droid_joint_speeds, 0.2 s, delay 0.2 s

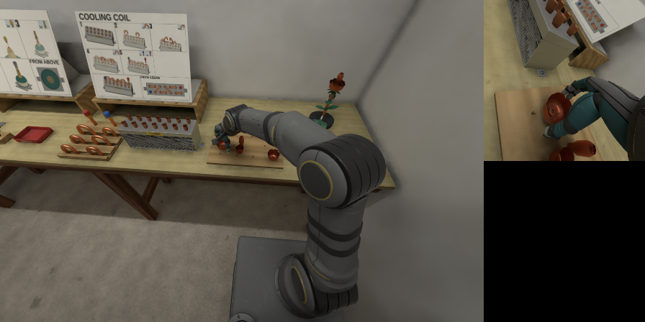R joints -16 19 17 99 -7 26 1, 490 274 40, 0 0 -100, 83 56 0, 66, tips 13 0 104, 20 79 105, 5 79 105. Torso joints 382. Camera 14 165 547, 61 5 -79, 8 -100 0

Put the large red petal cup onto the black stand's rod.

[0.00, 0.00, 0.00, 0.00, 0.00, 0.00, 0.00, 0.33, 0.000, 0.012, 0.000, 0.000, -0.019, 0.000, 0.000, -0.013, 0.000, 0.000]
